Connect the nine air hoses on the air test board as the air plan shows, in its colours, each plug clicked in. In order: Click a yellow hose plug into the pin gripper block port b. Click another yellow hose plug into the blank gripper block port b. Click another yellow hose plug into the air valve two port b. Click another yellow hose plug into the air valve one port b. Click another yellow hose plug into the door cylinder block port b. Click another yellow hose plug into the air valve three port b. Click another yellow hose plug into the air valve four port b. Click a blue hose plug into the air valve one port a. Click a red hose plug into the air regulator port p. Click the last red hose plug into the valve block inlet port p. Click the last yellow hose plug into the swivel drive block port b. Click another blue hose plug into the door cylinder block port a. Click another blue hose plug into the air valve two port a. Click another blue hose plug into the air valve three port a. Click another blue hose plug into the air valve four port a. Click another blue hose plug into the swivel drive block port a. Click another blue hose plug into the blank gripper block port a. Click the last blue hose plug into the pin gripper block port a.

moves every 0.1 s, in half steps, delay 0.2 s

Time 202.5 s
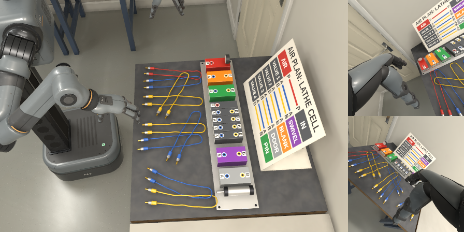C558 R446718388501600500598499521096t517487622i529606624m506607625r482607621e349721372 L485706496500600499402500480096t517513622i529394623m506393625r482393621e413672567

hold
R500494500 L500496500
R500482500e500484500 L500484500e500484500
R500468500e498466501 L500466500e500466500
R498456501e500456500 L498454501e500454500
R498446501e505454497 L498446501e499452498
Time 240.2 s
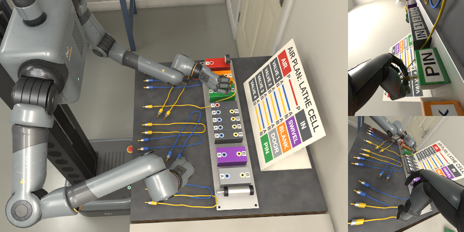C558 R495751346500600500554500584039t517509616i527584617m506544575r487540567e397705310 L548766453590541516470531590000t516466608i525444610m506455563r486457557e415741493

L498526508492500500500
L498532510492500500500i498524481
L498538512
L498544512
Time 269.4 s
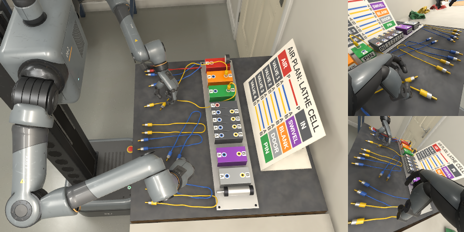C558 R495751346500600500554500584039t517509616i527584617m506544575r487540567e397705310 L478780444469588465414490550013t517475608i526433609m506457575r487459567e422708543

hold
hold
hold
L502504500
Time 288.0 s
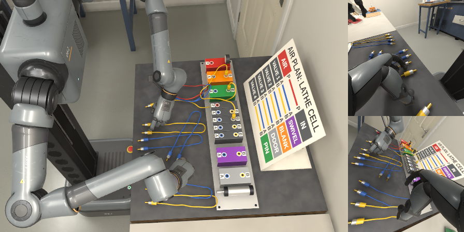C558 R495751346500600500554500584039t517509616i527584617m506544575r487540567e397705310 L465783423454588510502490599039t517491616i527416617m506456575r487460566e469685509

L500500500500500500500
hold
L500500500
hold
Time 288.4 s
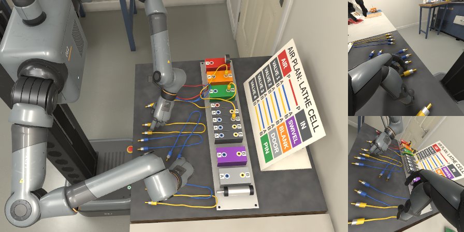C558 R495751346500600500554500584039t517509616i527584617m506544575r487540567e397705310 L465784423454588509502491600039t517491616i527416617m506456575r487460566e469686509

hold
hold
hold
L500502498500498500500t500496494i500504494
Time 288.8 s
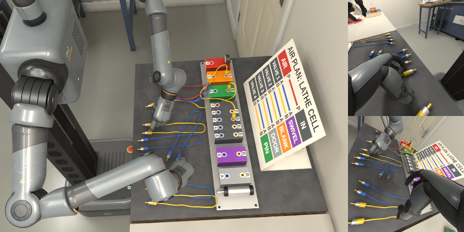C558 R495751346500600500554500584039t517509616i527584617m506544575r487540567e397705310 L465783423454588509502490600039t517491616i527416617m506456575r487460566e469685509

L498504496t500495493i500505493
L496506496i500505493
L498506496t500495496i500505497
L498506496t500495498i500505499
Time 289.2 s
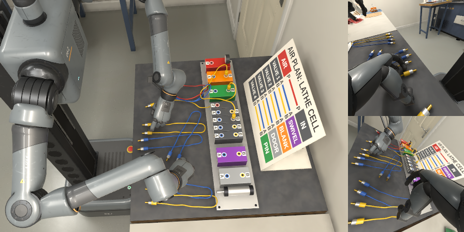C558 R495751346500600500554500584039t517509616i527584617m506544575r487540567e397705310 L465784422454588509501491600032t517487610i527421610m506456575r487460566e469686509

L498506498i500505500
L498506498t500495499i500505500
L498506498t500496500i500504500
L496506498i500504500
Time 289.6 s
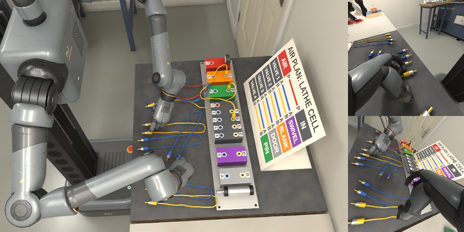C558 R495751346500600500554500584039t517509616i527584617m506544575r487540567e397705310 L465784421454588508501491600023t518482608i526428608m506456575r487460566e469686509

L496504498t500497500i500504500
Lt500497500i500504500
L500500498t500497500i500504501
L498500498t500497500i500504500
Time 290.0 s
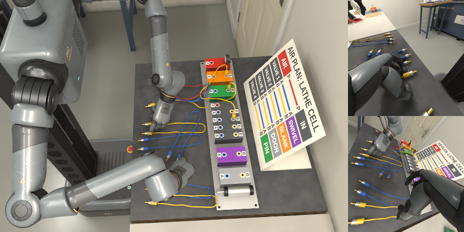C558 R495751346500600500554500584039t517509616i527584617m506544575r487540567e397705310 L464785421454588509501490600016t518477608i526433608m506456575r487460566e469687508

L498500498t500497500i500505500
Lt500496500i500505500
L500500498t500496500i500505500
Lt500496500i500505500
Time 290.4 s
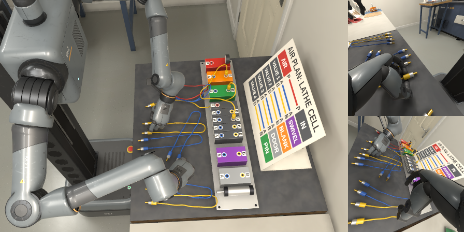C558 R495751346500600500554500584039t517509616i527584617m506544575r487540567e397705310 L464785421454588509501490600010t518473608i525439609m506456575r487460566e469687508

Lt500497500i500505500
Lt500497500i500505500
Lt500497500i500505500
Lt500497498i500504497
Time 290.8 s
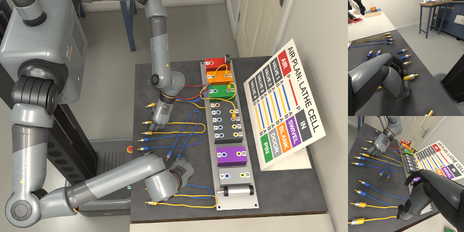C558 R495751346500600500554500584039t517509616i527584617m506544575r487540567e397705310 L464785420454588509501490600003t518470608i525444609m506456575r487460566e469687507

Lt501488494i499511492m500500497r500500498
Lt503480489i499518486r500500497
Lt504478488i499519485m500500497
Lt504480490i499518487m500500497r500500497
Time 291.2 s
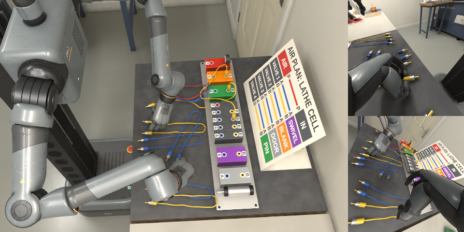C558 R495751346500600500554500584039t517509616i527584617m506544575r487540567e397705310 L464785420454588509501490600002t517469607i525445609m506456572r487460565e469687507

Lt503484493i499515491m500500497r500500497
Lt502489495i499511493m500500497
Lm500500497r500500497
Lm500500497
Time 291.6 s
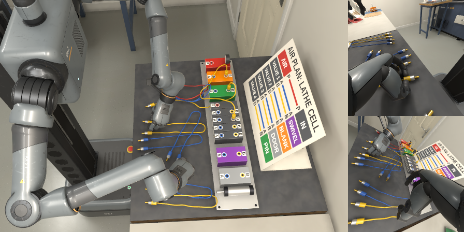C558 R495751346500600500554500584039t517509616i527584617m506544575r487540567e397705310 L464785420454588509501490600001t517468608i525445610m506456569r487460561e469687507

hold
Lm500500497r500499498
hold
hold
Li499512492m500499499r500499499
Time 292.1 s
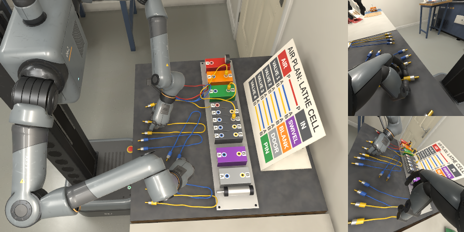C558 R495751346500600500554500584039t517509616i527584617m506544575r487540567e397705310 L464785420454588509501490600001t517468608i525445610m506456565r487459558e469687507

L500496500
L502482500
L506462500500500496500
L516448501496500486500
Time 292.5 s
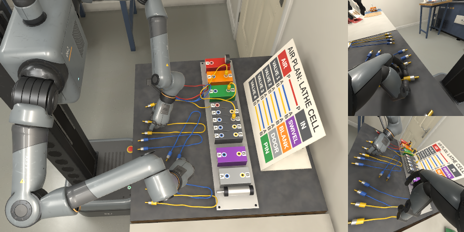C558 R495751346500600500554500584039t517509616i527584617m506544575r487540567e397705310 L464784420454588509501490600002t516468608i525445610m506455564r487458557e469686508

L526440503493500476500e505432522
L534440505491500470500e505422516
L544442505489500468500t503488495i499513491r500499499
L550448504489500466500t503489495i499512492
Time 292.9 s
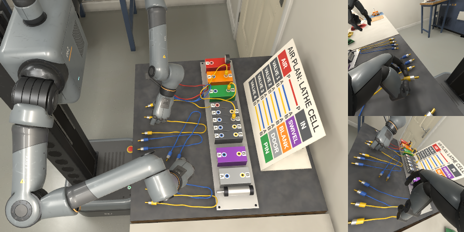C558 R495751346500600500554500584039t517509616i527584617m506544575r487540567e397705310 L469773421466594506500494600002t516468608i525445610m506455564r487458557e470672512

L554452504489500466500
L556458506489500466500
L556464508489500466500
L556468508489500468500t503488495i499513491
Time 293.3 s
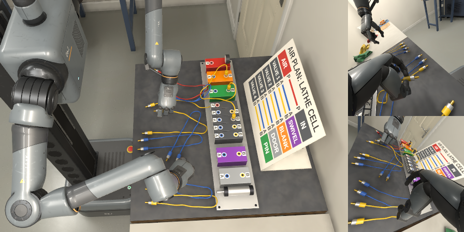C558 R495751346500600500554500584039t517509616i527584617m506544575r487540567e397705310 L481762421490600498499502600002t517468608i525445610m506455564r486457556e468660516

L558472508489500466500t504486493i499515489
L560476508489500464500t504483492i499517488
L560478510489500464500t504481491i498519486
L558478510489498466500t504479489i498520484
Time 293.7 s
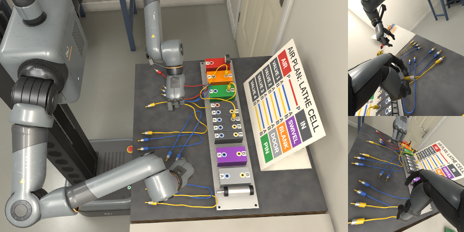C558 R495751346500600500554500584039t517509616i527584617m506544575r487540567e397705310 L495756423515598490501510599002t517468608i525445610m506455564r486457556e463667526

L556480508489498466500t505477487i498522481
L558482508489500464500
L558484508489500464500
L558484510489500464500
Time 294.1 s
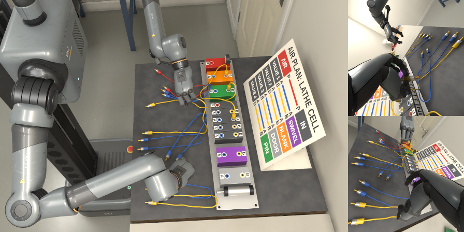C558 R495751346500600500554500584039t517509616i527584617m506544575r487540567e397705310 L508751424539590482504518598002t516468608i525445610m506455564r486457556e457679532

L556486508489500464500
L554488506489498464500
L554490506489498466500
L556492506489500466500
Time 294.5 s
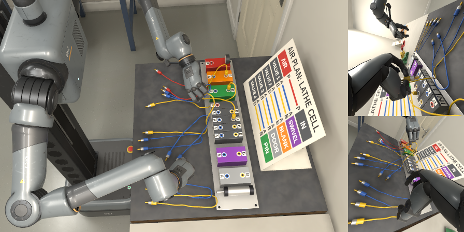C558 R495751346500600500554500584039t517509616i527584617m506544575r487540567e397705310 L522747425561575476509524597002t516468608i525445610m506455564r486457556e450694533

L558494504489500464500t506478488i499521483
L556500502489498464500
L556508500491498466500t506477487i498522482
L558524496493498476500i499522481
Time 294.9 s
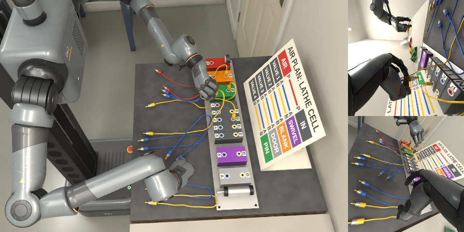C558 R495751346500600500554500584039t517509616i527584617m506544575r487540567e397705310 L535744426578555470516529595002t516468608i525445610m506455564r486457556e444710527

L558538492496500486500
L544548493498500494500t506478488i499521483
L526550495t506480490i499519485m500500499
L510538500t505483491i499517486
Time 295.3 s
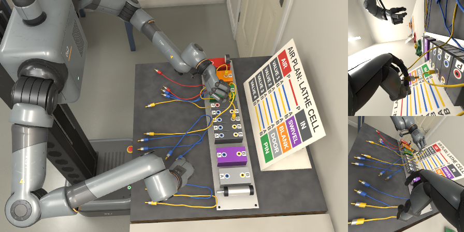C558 R495751346500600500554500584039t517509616i527584617m506544575r487540567e397705310 L548750425585541468520530593002t516468608i525446610m506455564r486457556e445718516

L500524500t504487494i499514490r500500499
L498512500t504489495i499512491
hold
Lr500500501
